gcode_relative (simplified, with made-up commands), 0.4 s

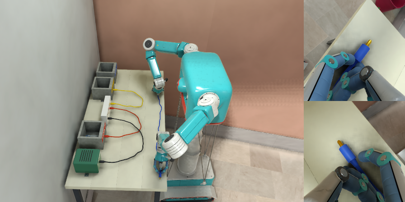R 254 -321 14, -2 -55 -84, 3 84 -55, 0, tips 0 24 80, 17 0 123, 0 -6 96, -17 0 123. L 289 417 14, 7 54 -84, 11 83 54, 0, tips 0 -23 79, 8 0 123, 0 6 96, -9 0 123. Base. Camera 427 1278 1373, -6 -74 -67, -100 5 3

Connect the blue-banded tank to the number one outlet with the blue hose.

T1 M100 (index) -13.3 0.0 -3.4
T1 M100 (ring) 12.9 0.0 -4.0
